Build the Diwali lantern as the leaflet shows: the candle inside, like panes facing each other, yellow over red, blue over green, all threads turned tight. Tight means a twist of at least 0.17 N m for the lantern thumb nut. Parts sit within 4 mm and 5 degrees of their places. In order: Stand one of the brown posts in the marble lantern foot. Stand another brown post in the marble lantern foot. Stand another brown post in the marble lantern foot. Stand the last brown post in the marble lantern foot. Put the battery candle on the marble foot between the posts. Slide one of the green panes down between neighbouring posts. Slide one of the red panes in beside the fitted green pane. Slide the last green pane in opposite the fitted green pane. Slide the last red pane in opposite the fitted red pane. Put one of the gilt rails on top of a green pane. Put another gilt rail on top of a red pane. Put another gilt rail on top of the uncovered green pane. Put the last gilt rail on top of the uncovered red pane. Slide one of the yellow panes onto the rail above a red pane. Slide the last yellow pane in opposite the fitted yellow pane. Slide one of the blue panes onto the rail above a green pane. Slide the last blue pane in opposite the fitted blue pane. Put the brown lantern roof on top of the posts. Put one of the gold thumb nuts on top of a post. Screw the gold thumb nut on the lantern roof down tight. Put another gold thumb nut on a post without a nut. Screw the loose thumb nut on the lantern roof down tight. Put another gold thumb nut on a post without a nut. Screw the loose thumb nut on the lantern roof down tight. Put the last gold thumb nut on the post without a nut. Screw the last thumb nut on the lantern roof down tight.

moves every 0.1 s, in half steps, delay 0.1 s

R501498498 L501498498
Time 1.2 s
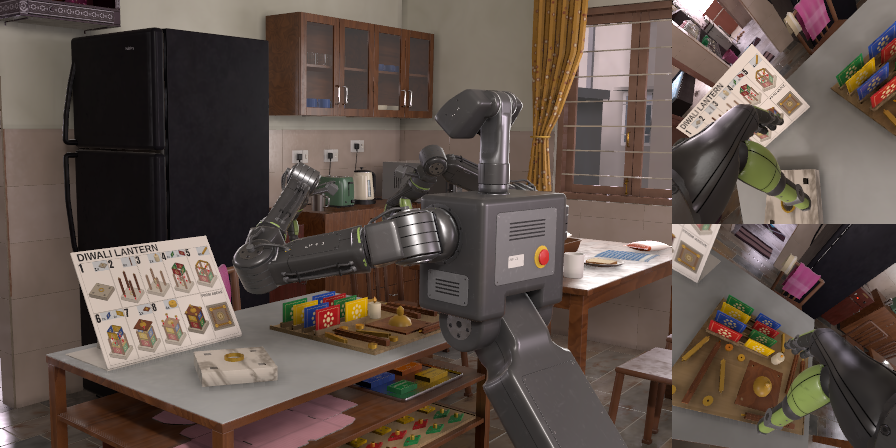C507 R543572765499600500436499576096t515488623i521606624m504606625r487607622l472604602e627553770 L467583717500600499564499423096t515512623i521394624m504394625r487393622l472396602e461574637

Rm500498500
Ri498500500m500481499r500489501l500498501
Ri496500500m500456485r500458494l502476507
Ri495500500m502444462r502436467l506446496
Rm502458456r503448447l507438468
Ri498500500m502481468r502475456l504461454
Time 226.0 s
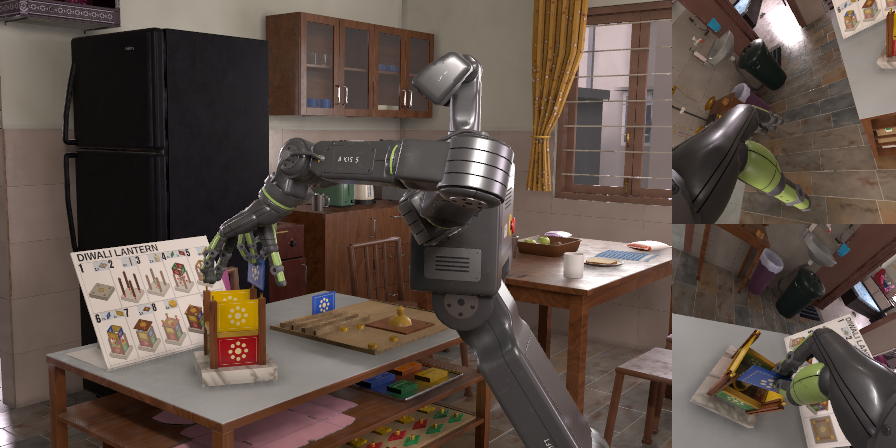C507 R454579691492600499404492472000t514538625i524550626m506554625r490542556l478542551e532526756 L463566566500600500595500469096t515512623i521394624m504394625r487393622l472396602e546518511

R503498502
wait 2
R502496501498508499500
R502494501498514496500
R502492501496518495500
R502492501496518495500
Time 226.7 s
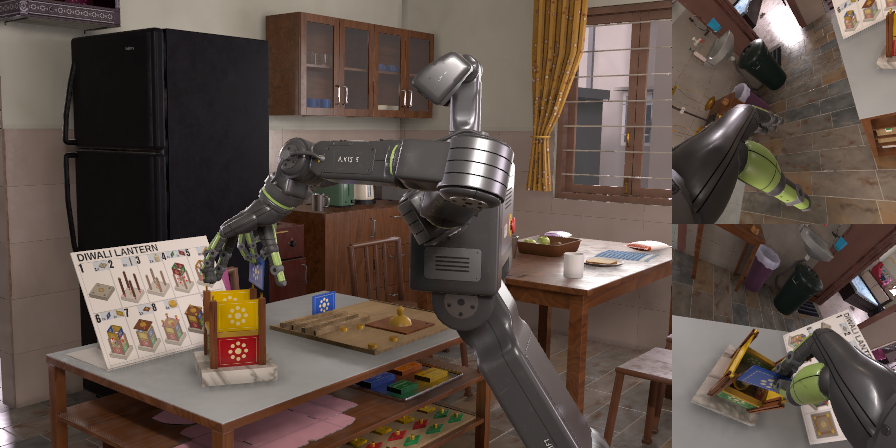C507 R454579692493600499403493477000t514538625i524550626m506554625r490542556l478542551e532526756 L463566566500600500595500469096t515512623i521394624m504394625r487393622l472396602e546518511

R502498501497514498500
R502504501498510499500
R502506501
R502502501500502500500
Ri500501500
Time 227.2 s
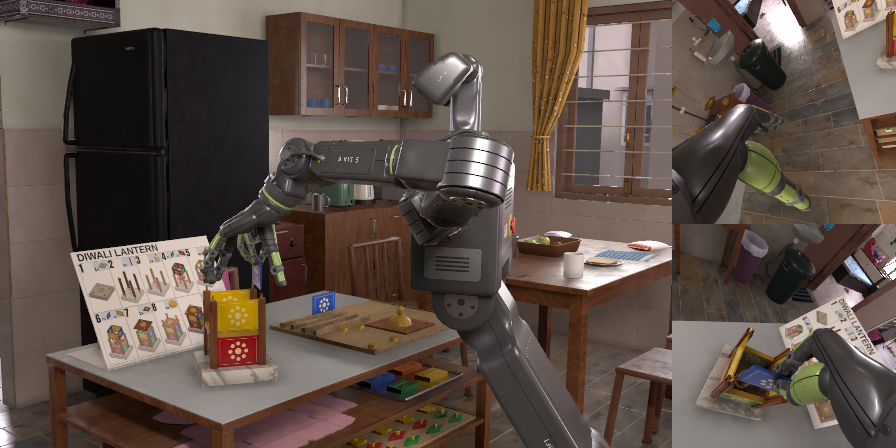C507 R453579691496600497401496488000t514538625i524550626m506554625r490542556l478542551e530526754 L463566566500600500595500469096t515512623i521394624m504394625r487393622l472396602e546518511

R504498501
hold
R503506502500498500500
R503516502498496499500
R503520502
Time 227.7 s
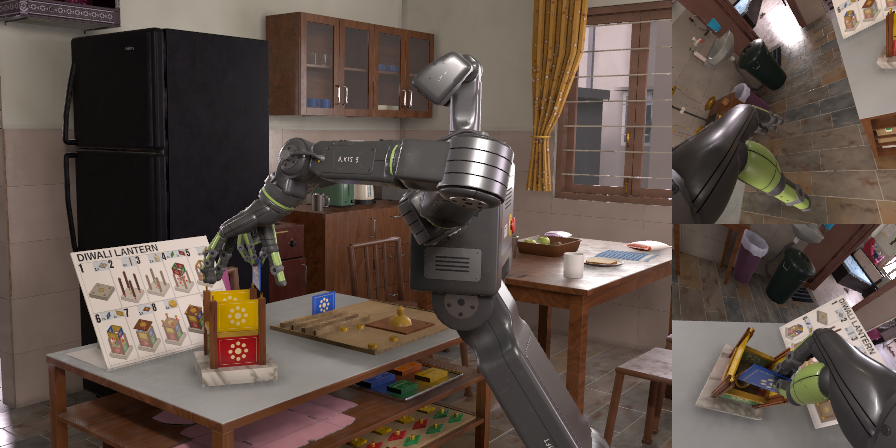C507 R453580691496600497401496488000t514538624i524551626m506554625r490542556l478542551e530526754 L463566566500600500595500469096t515512623i521394624m504394625r487393622l472396602e546518511

R503516502
R503514502
R503512502
hold
hold
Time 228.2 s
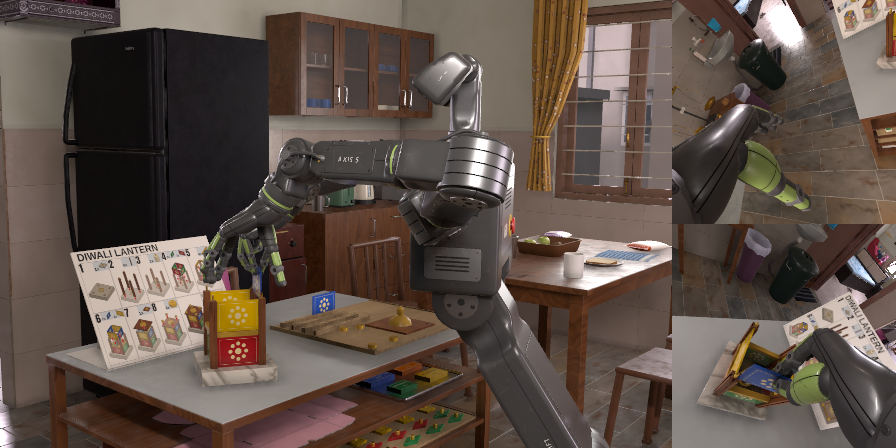C507 R454585691497600496401496487000t514538624i524551626m506554625r490542556l478542551e530529755 L463566566500600500595500469096t515512623i521394624m504394625r487393622l472396602e546518511

hold
R503498500
R503502500
R504518501500498500500t503508497
R503534502t502507498m500497499r500500501l501500501
R503544502l501499501e496520499
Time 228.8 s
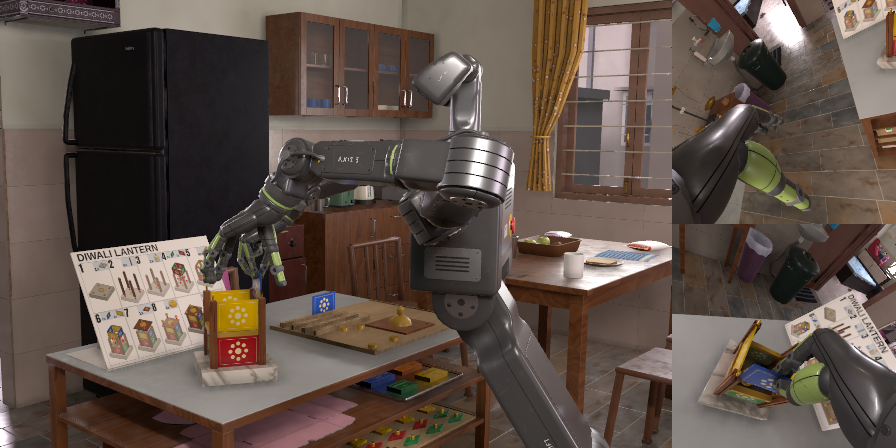C507 R454588691497600496401496486000t515538624i524551626m506554625r490542556l478542551e530530755 L463566566500600500595500469096t515512623i521394624m504394625r487393622l472396602e546518511

R502546501499498502500t502507498m500498499r500500502l501499502e497520500
R502542501e497522500
R503536502t502506499r500499502e495520496
R504526501i500501500l500500501 Le500500500
R504516501t502506498
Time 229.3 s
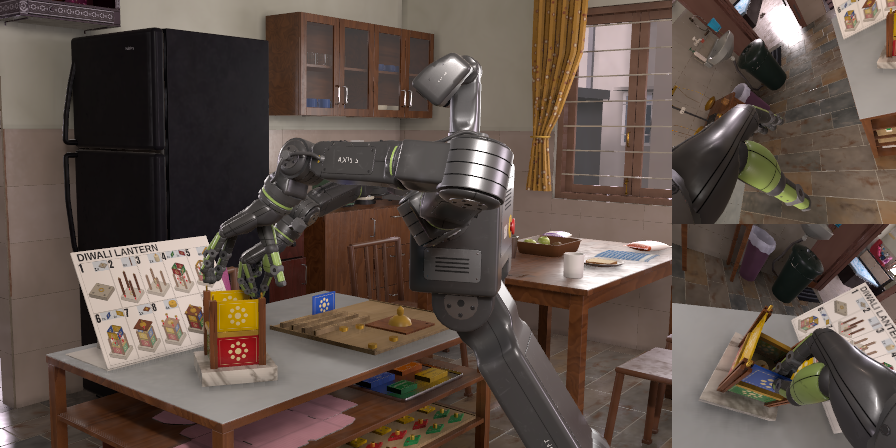C507 R453600692497600496401496485000t514538625i524551626m506554625r490542559l479541553e529536755 L463566566500600500595500469096t515512623i521394624m504394625r487393622l472396602e546519511

R502504501r500500501
hold
Rl501499501
hold
Rt501504499i501502500m500499499
Rt500502500i500501500m500499500l500501500
R502496501t500499500m500501500
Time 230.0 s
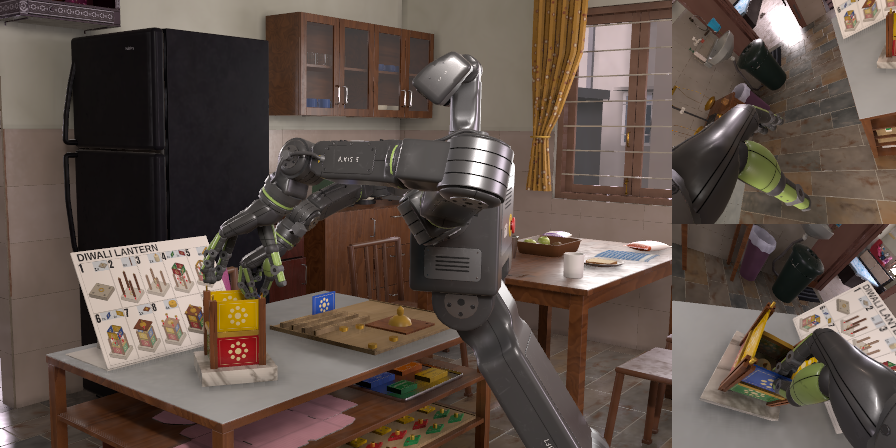C507 R453601691496600496401496485000t514538624i523551626m506554625r490541560l479540555e528537754 L463566566500600500595500469096t515512623i521394624m504394625r487393622l472396602e546518511

Rt500497500i500504501m500503500l500501499
Rt501495500i501509502m500506500
Rt501492500i501516501m500507501r500500502l500500502
Rt501495500m500506501l500500502
R504498501t500498499i500510499
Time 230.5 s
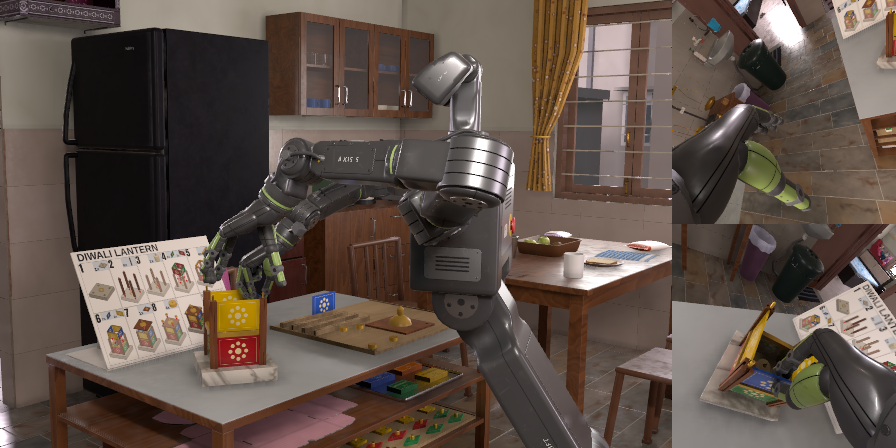C507 R453601691496600496401496485011t515532625i523556627m506559625r490541560l478541554e528537754 L463566566500600500595500469096t515512623i521394624m504394625r487393622l472396602e546518511

Rt500501500i500501499r500500502l500500502
Ri500498499r500500502
Rt500501500r500500502
Rr500500502
R503494502l501499501
R502476501r500499501
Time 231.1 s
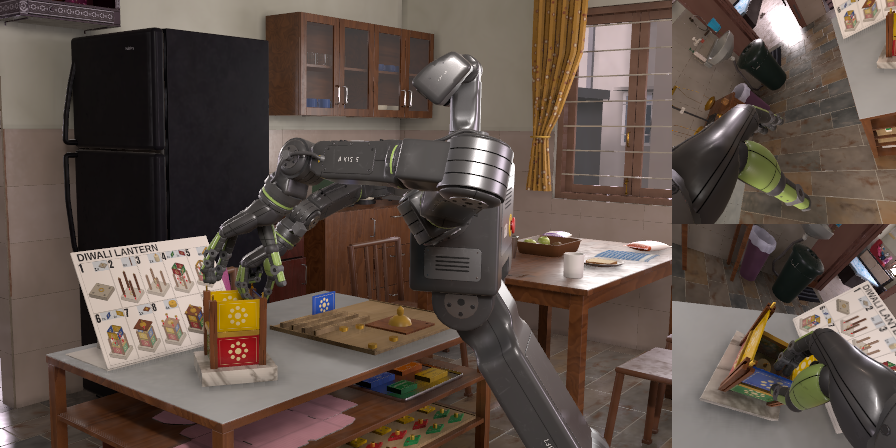C507 R453601691496600496401496485017t515531624i524563626m506563625r490541564l478541557e528537754 L463566566500600500595500469096t515512623i521394624m504394625r487393622l472396602e546518511

R503456507r500499501
R511446533500506500500l500499501
R522448565500512500500
R531462597500518500500
R536478617501522498500l501500501
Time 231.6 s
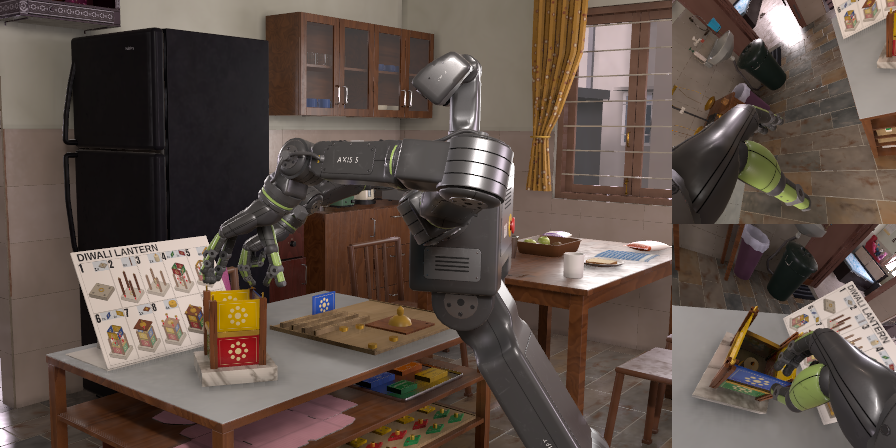C507 R455591698496600496401496490017t515531624i524563626m506563625r490540566l478539559e535532758 L463566566500600500595500469096t515512623i521394624m504394625r487393622l472396602e546518511

R540490625501524498500e586498538
R539494627501526498500e584502531
R539498624501526498500e584506527
R539504624501524498500
R537510626501524498500
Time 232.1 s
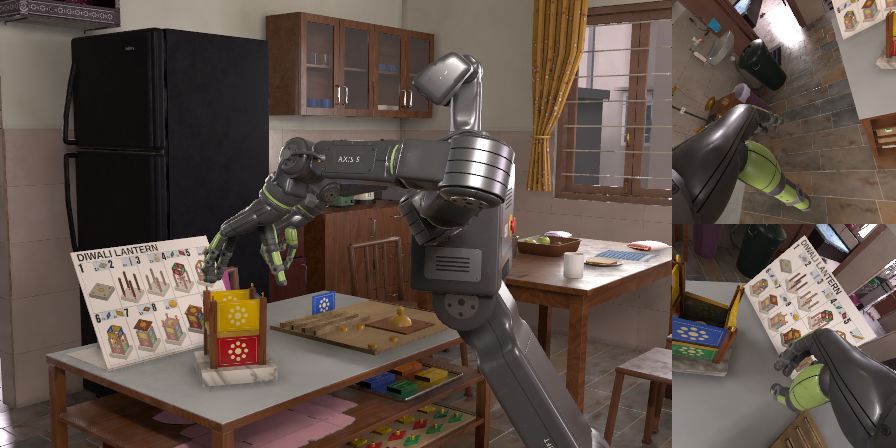C507 R465588732496600498401497512017t515531624i524563626m506563625r490540566l479539560e558532768 L463566566500600500595500469096t515512623i521394624m504394625r487393622l472396602e546518511

R539516624501524498500
R537522623501524498500
R537526623501524498500
R536530620501524498500e539508501
R536532620501524498500e530504499
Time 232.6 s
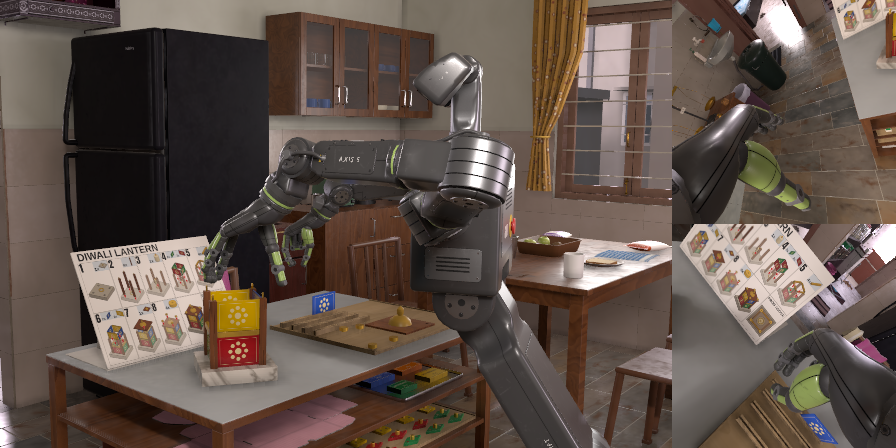C507 R475593766497600498406498534017t515531624i524563626m506563625r490540566l479539560e575537771 L464566566500600500595500469096t515512623i521394624m504394625r487393622l472396602e546518511

R535538619501524498500e519510501
R534544616503524500500e510512500
R536548615502524501500e501508498
R534550613500522500500
R531552607501520498500
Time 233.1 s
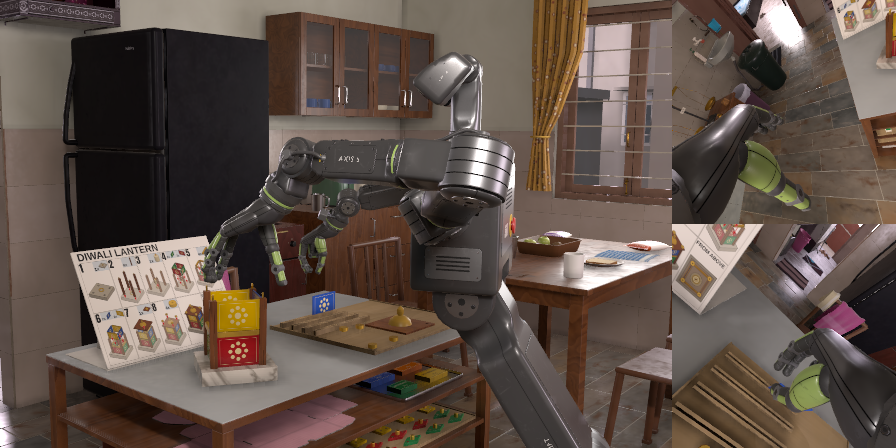C507 R484605798498600499416499554017t515531624i524563626m506563625r490540566l479539560e579539771 L464566566500600500595500469096t515512623i521394624m504394625r487393622l472396602e546518511

R529552593503518500500
R517548559503512500500
R508540526503506500500
R501522506
hold
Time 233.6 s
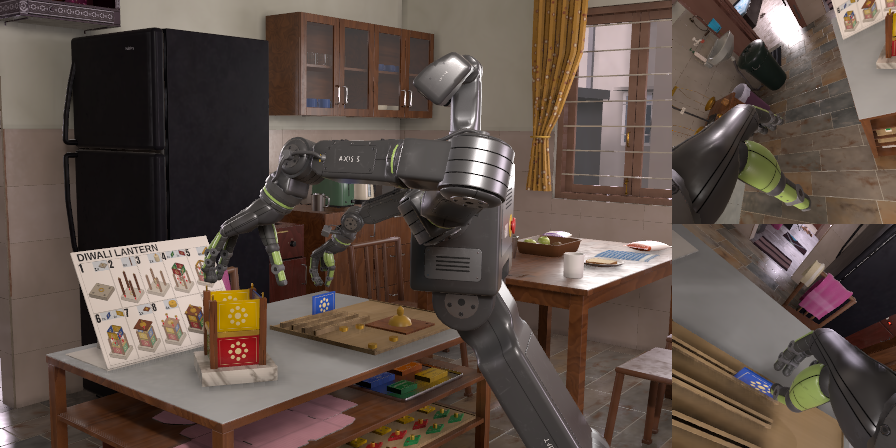C507 R490619819499600500424499565017t515531624i524563626m506563625r490540566l479539560e573543771 L463566566500600500595500469096t515512623i521394624m504394625r487393622l472396602e546518511

hold
R500498497500500500500
hold
hold
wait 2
R501498496
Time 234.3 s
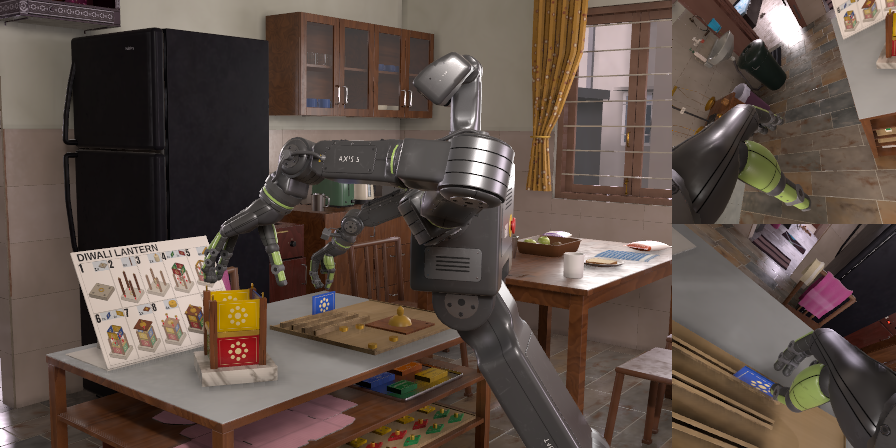C507 R490620819499600500424499565017t515531624i524563626m506563625r490540566l479539560e573544771 L463566566500600500595500469096t515512623i521394624m504394625r487393622l472396602e546518511

R499496494
R500496497
hold
hold
R501510498
R501520498
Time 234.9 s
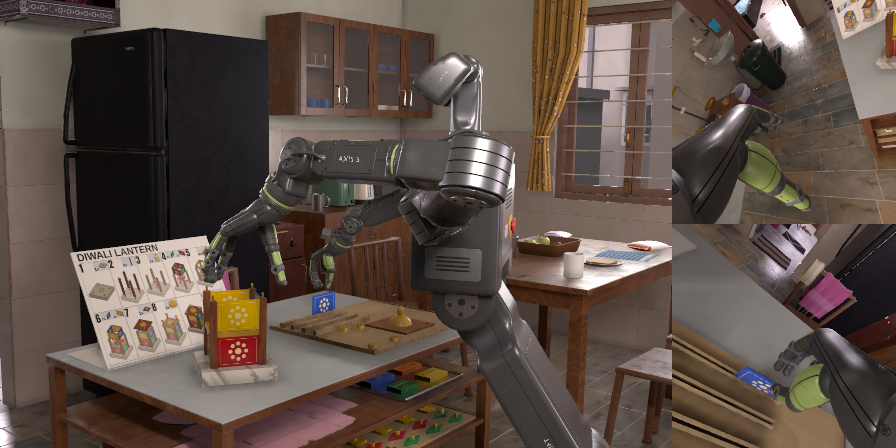C507 R490619818499600500424499565017t515531624i524563626m506563625r490540566l479539560e573544771 L463566566500600500595500469096t515512623i521394624m504394625r487393622l472396602e546518511

R501526498
R500526500
R502526501
R500520500
R501512498
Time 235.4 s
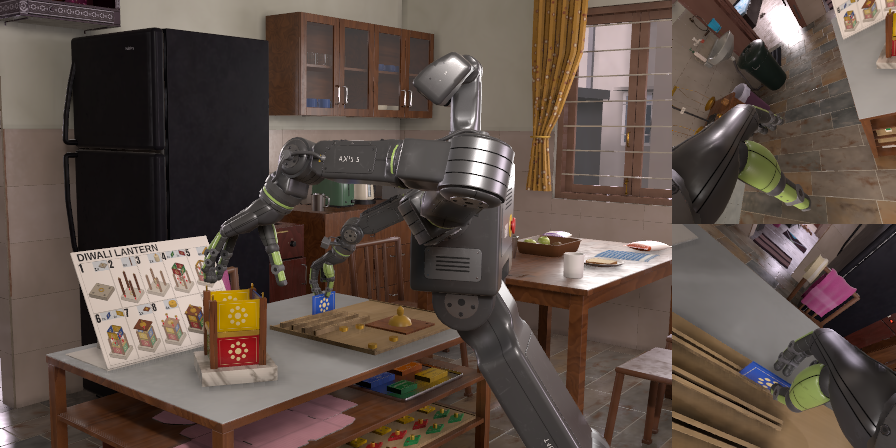C507 R490627818499600500424499565017t515531624i524563626m506563625r490540566l479539560e570546770 L463566566500600500595500469096t515512623i521394624m504394625r487393622l472396602e546518511

hold
hold
hold
Rt500505500i500494500m500495500
hold
Ri500494500m500494500
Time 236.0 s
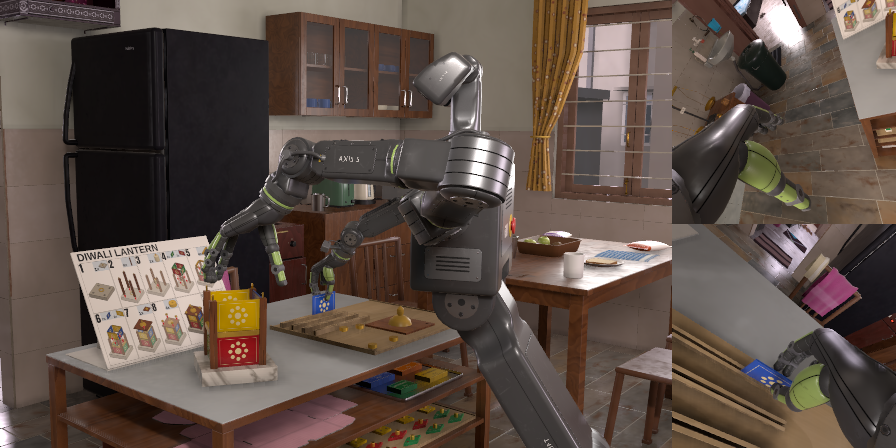C507 R490628818499600500424499565012t515533624i524560626m506561626r490540566l479539560e569547770 L463566566500600500595500469096t515512623i521394624m504394625r487393622l472396602e546518511

Rt500504500i500494500m500494500
Rt500504500i500494500m500494500
Rt500504500i500494499m500494499
Rt500501500i500497499m500498499
Rt501505498i499497499m500498499l500500499
